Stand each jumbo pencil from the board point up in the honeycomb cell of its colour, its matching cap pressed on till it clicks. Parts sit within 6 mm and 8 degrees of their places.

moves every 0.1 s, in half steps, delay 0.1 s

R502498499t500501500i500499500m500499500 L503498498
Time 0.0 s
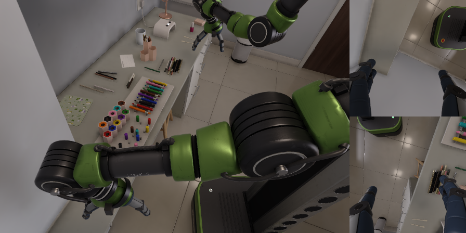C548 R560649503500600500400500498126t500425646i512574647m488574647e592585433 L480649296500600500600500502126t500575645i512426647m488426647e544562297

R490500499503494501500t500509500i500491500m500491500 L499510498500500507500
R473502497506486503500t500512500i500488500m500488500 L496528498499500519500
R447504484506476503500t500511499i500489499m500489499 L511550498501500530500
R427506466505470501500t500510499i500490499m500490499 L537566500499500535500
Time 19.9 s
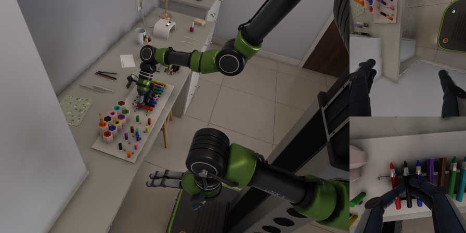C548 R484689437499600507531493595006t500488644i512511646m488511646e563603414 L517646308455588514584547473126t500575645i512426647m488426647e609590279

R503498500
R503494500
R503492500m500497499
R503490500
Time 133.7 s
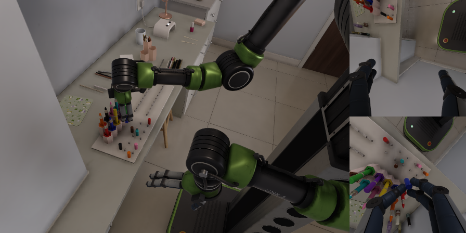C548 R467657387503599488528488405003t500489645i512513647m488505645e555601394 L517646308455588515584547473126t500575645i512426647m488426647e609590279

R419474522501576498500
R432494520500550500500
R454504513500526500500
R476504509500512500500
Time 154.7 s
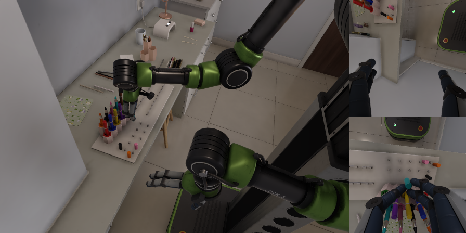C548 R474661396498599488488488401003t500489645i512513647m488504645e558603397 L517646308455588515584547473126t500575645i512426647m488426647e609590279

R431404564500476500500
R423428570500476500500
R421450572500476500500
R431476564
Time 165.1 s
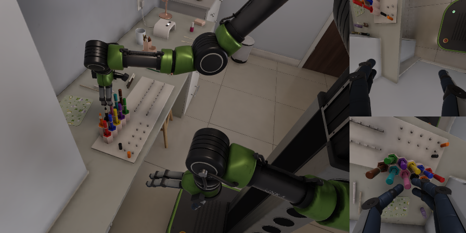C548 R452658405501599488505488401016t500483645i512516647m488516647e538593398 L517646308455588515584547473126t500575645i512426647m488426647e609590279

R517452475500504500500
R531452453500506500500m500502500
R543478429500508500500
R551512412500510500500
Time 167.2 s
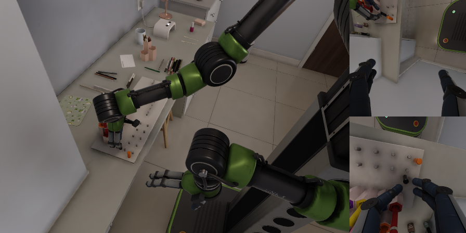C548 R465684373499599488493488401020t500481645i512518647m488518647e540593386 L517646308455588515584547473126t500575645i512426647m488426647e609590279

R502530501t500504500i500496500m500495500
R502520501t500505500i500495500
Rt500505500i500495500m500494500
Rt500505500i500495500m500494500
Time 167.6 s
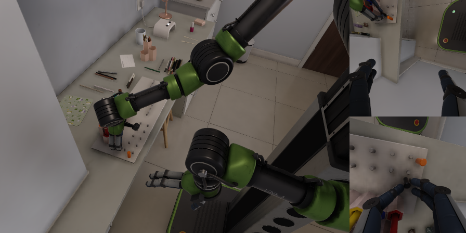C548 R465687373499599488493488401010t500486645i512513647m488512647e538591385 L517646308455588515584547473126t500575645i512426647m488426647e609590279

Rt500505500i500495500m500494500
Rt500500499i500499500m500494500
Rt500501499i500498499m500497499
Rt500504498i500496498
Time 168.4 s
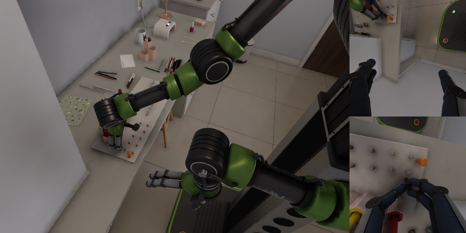C548 R465687373499599488493488401003t500489645i512513647m488505645e538591385 L517646308455588515584547473126t500575645i512426647m488426647e609590279

R500454503i500493497
R496420507500498500500
R494392513
R488372526500494500500
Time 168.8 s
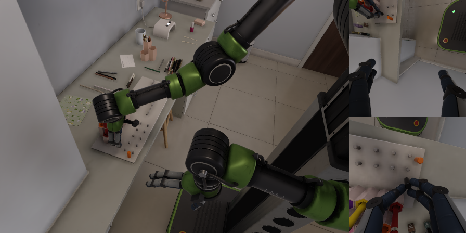C548 R464676374499599488494488401003t500489645i512512647m488505645e542594386 L517646308455588515584547473126t500575645i512426647m488426647e609590279

R480362538500492500500
R468362555500490500500
R456372568500488500500
R445394585501486498500
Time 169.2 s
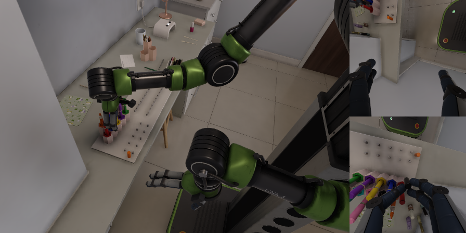C548 R459658380499599488498488401003t500489645i512512647m488505645e543595390 L517646308455588515584547473126t500575645i512426647m488426647e609590279

R440420593501486498500
R444454589501488498500
R454482574500492500500
R471498549
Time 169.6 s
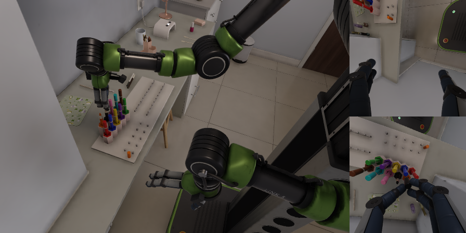C548 R450648393501599488505488401003t500489645i512512647m488505645e536591394 L517646308455588515584547473126t500575645i512426647m488426647e609590279

hold
hold
hold
hold
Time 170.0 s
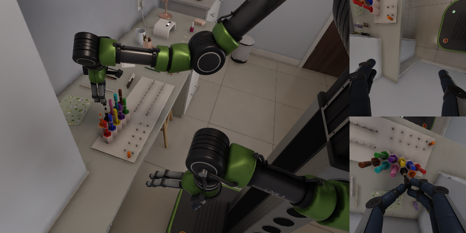C548 R449649397501599488505488401003t500489645i512512647m488505645e535590395 L517646308455588515584547473126t500575645i512426647m488426647e609590279

R500510503
R502524504
R502538504
R503544503
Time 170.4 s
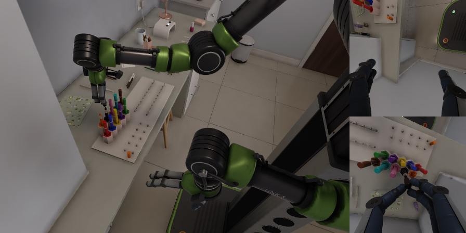C548 R448652397501599488505488401003t500489645i512512647m488505645e535590395 L517646308455588515584547473126t500575645i512426647m488426647e609590279

R502544501
R503538500t500503499i500495498
R503526500t500501500i500498500
Rt500499500i500501500m500501500
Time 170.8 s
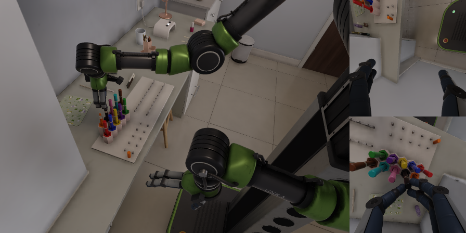C548 R448658397501599488505488401004t500488645i512513647m488505645e534590395 L517646308455588515584547473126t500575645i512426647m488426647e609590279

Rt500498500i500502500m500503500
Rt500496499i500503499m500504500
Rt500496500i500504500m500505500
Ri500502500m500506501
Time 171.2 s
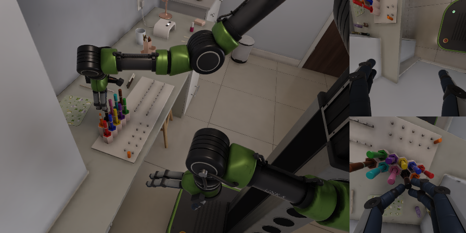C548 R449659397501599488505488401012t500484645i512516647m488509645e534590395 L517646308455588515584547473126t500575645i512426647m488426647e609590279

Rm500506501
Rt500499500m500505501
Ri500499500
Rm500502501
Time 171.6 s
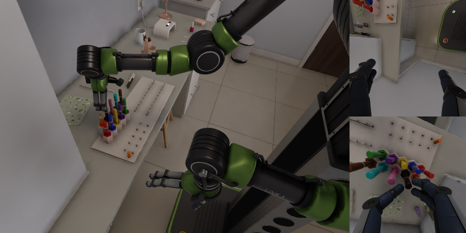C548 R449659397501599488505488401016t500483645i512516647m488516647e534590395 L517646308455588515584547473126t500575645i512426647m488426647e609590279

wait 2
R508482499
R517470496500502500500t500498500i500502500m500502500
R538466478500506500500
R558474455500512500500m500502500
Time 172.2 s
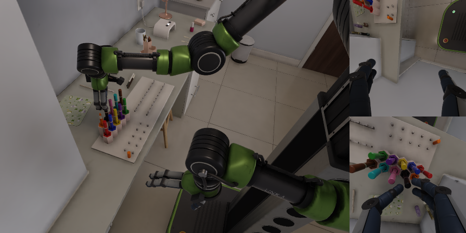C548 R450656396501599488504488401018t500482645i512517647m488517647e536591395 L517646308455588515584547473126t500575645i512426647m488426647e609590279

R570498431500516500500
R576524415500518500500
R575550408500520500500
R570566407500520500500
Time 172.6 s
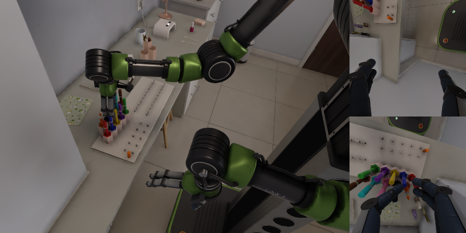C548 R461657385499599488496488401020t500481645i512518647m488518647e545596392 L517646308455588515584547473126t500575645i512426647m488426647e609590279

R563576409500518500500
R561582412498518499500
R556584421498516499500
R551584430498516499500
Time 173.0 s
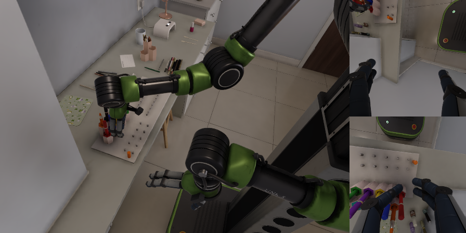C548 R471671370498599488485488402020t500481645i512518647m488518647e549598387 L517646308455588515584547473126t500575645i512426647m488426647e609590279

R539576446
R526564464500508500500
R514542481
R508522491
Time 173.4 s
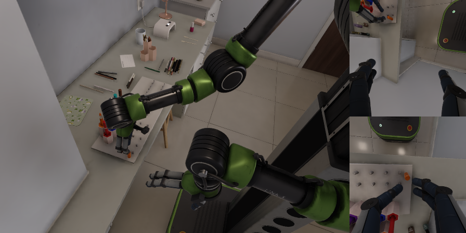C548 R475680364498599488481488403020t500481645i512518647m488518647e549597384 L517646308455588515584547473126t500575645i512426647m488426647e609590279

hold
hold
hold
R501514498
R501530498
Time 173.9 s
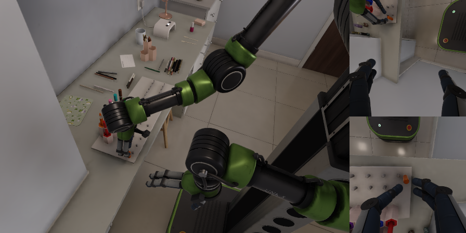C548 R475682364498599488481488403020t500481645i512518647m488518647e549597384 L517646308455588515584547473126t500575645i512426647m488426647e609590279

R500536500
R502530501t500504500i500495500m500495500
R502520501t500505500i500494500
R502510501499498502500i500494500m500495500
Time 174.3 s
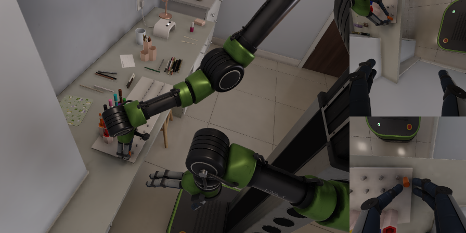C548 R475686364498599488481488403016t500483645i512516647m488516647e546595383 L517646308455588515584547473126t500575645i512426647m488426647e609590279

Rt500505500i500494500m500494500
R503502500t500505500i500494500m500495500
Rt500499500i500499499m500494500
Rm500494500
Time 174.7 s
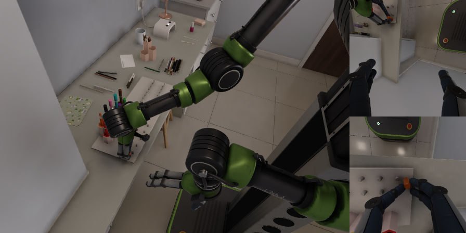C548 R475687364498599488481488403007t500487646i512512648m488509647e546596383 L517646308455588515584547473126t500575645i512426647m488426647e609590279

Rt500504499i500495498m500499499
Rt500508497i500493498m500498498
hold
Rt500506498i500493498
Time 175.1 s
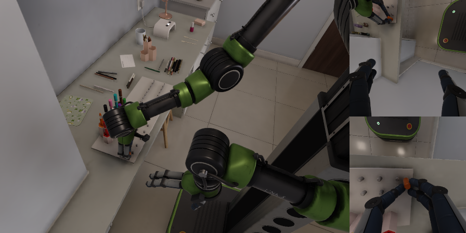C548 R475687364498599488481488403003t500488645i512512647m488505645e546596383 L517646308455588515584547473126t500575645i512426647m488426647e609590279

R502496501i500492498
R502480501
R500458503i500491497
R493428508
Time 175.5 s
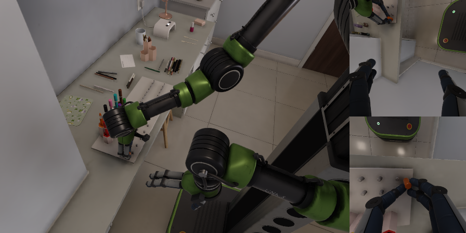C548 R475685364498599488482488403003t500489645i512512648m488505645e547596383 L517646308455588515584547473126t500575645i512426647m488426647e609590279

R488402514500498500500
R477382523500492500500
R467372532500488500500
R453374544500484500500
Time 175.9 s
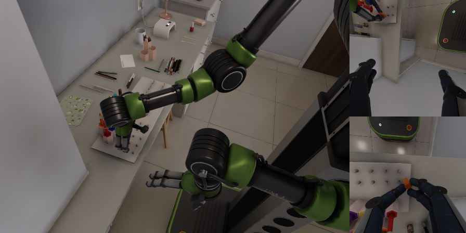C548 R472672366498599488483487402003t500489645i512512648m488505645e550598386 L517646308455588515584547473126t500575645i512426647m488426647e609590279

R440382554500480500500
R426396563500478500500
R416412572501476498500
R409434580501476498500
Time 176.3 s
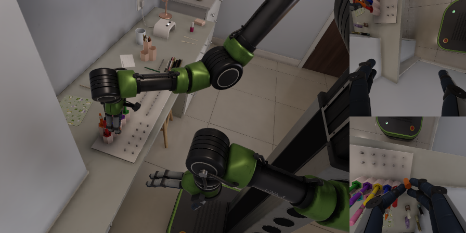C548 R461653375499599487495487401003t500489645i512512648m488505645e544595388 L517646308455588515584547473126t500575645i512426647m488426647e609590279

R408456581502478501500
R420480571502484501500
R437496557
R463504537
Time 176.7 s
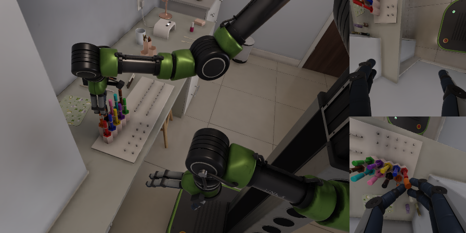C548 R448648386501599488505488401003t500489645i512512648m488505645e533589391 L517646308455588515584547473126t500575645i512426647m488426647e609590279

hold
hold
hold
R502498501
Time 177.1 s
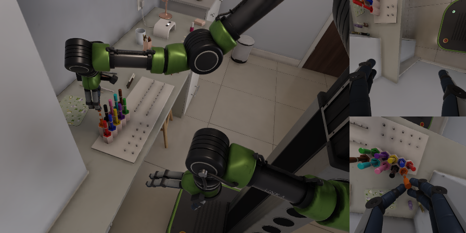C548 R446649388501599488505488401003t500489645i512512648m488505645e531587391 L517646308455588515584547473126t500575645i512426647m488426647e609590279

hold
R502500501
R500510500
R499522502
R500534500
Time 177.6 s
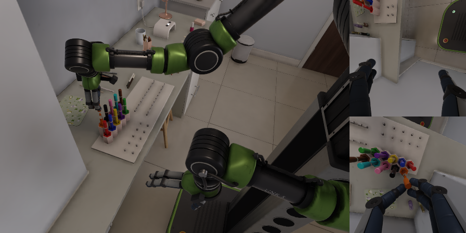C548 R445650388501599488505488401003t500489645i512512648m488505645e531587391 L517646308455588515584547473126t500575645i512426647m488426647e609590279

R502544501
R504544501
R504538501t500503499i500493497
R504526501t500501500i500498499
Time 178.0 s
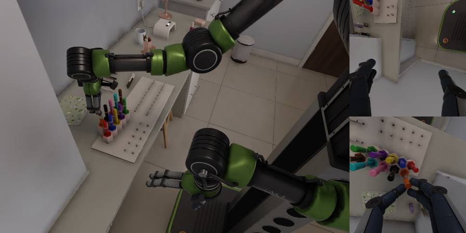C548 R445657389501599488505488401003t500488645i512512648m488505645e530586391 L517646308455588515584547473126t500575645i512426647m488426647e609590279

Rt500499500i500501500m500501500
R502504501t500498500i500502500m500503500
Rt500497500i500503500m500504500
Rt500496500i500504500m500505500
